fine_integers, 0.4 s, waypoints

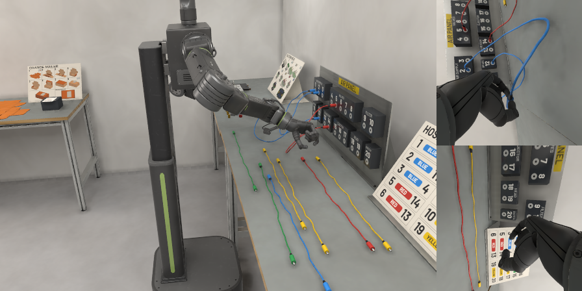R 434 -405 174, 31 -67 -68, 93 35 7, 14, tips 14 21 90, 14 58 91, 6 37 62, -8 34 55, -18 33 51. L 405 260 78, 53 51 -68, -73 68 -6, 3, tips 15 -27 90, 15 -48 92, 6 -37 53, -8 -35 47, -18 -35 43. Base. Camera 23 -1561 687, 7 92 -38, 99 -10 -5
43441,-40546,17433,13779,19338,-5211,1355,1385,2101,9049,1420,5757,9126,565,3676,6187,-794,3415,5524,-1804,3295,5050,40460,26019,7797,-9614,21358,3409,330,1503,-2671,9039,1547,-4779,9204,575,-3743,5271,-840,-3478,4747,-1799,-3462,4283,0,0,0

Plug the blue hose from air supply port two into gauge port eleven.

43460,-40565,17415,13782,19343,-5209,1399,1438,2035,9053,1417,5802,9158,567,3684,6177,-795,3420,5531,-1774,3317,5087,40295,25783,9661,-9604,21349,3416,0,1466,-3380,8731,1641,-4080,8803,577,-3745,5263,-878,-3506,4721,-1773,-3479,4261,-1,15,1
